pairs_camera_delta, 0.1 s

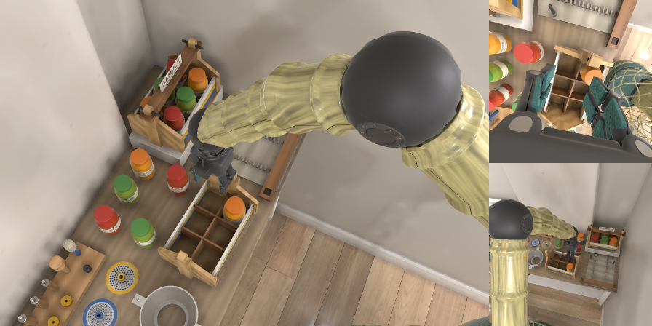R -75 33 1103, -4 43 90, 88 44 -17, 58. Camera 2003, 4 -43 -90

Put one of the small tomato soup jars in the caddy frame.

position x=-45 y=-21 z=+18 rotation rx=+0.1 ry=+0.0 rz=+0.0
